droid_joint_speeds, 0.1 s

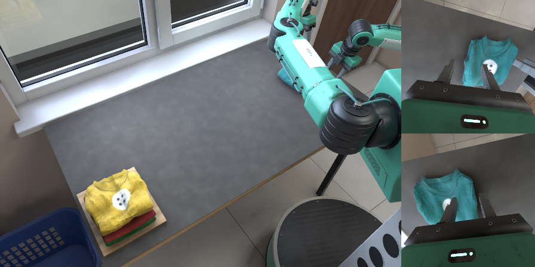R joints 72 25 -79 104 68 -91 142, 563 -31 74, 15 8 -99, -90 -40 -17, 46. L joints 88 5 -93 38 104 -95 -32, 742 51 106, -25 -12 -96, -88 -40 27, 56. Torso joints 508. Base. Camera -366 686 921, 63 -12 -77, -16 -99 2

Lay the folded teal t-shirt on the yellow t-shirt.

[-0.10, 0.00, -0.05, -0.04, -0.11, 0.08, -0.02, 0.58, 0.00, 0.00, 0.00, 0.01, 0.00, 0.00, 0.00, 0.49, 0.001, 0.000, 0.000, 0.00]
